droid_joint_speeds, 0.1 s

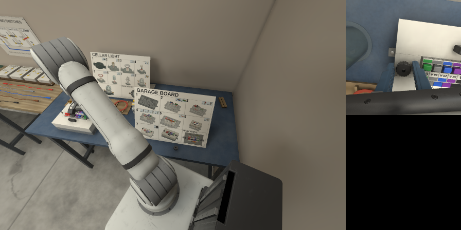R joints 18 46 92 0 43 -136, 621 -182 87, 0 0 -100, 88 47 0, 32. Torso joints 535. Base. Head -64 51. Camera -43 82 760, 27 -56 -78, -90 -44 0

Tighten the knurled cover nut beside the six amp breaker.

[-0.03, 0.03, -0.06, -0.06, 0.08, -1.82, 0.83, 0.000, 0.000, 0.000, 0.00, 0.00, 0.00]
